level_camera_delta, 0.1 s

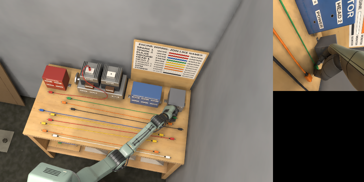R 366 1728 650, 61 79 -8, 17 -3 98, 9, tips 19 36 149, 21 76 150, 8 52 90, -14 48 80. Base. Camera 1746, 5 90 44, 100 -6 0

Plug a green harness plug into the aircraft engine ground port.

R500503500500500500501t501500500i499501500m500500500r500500500 B500500500
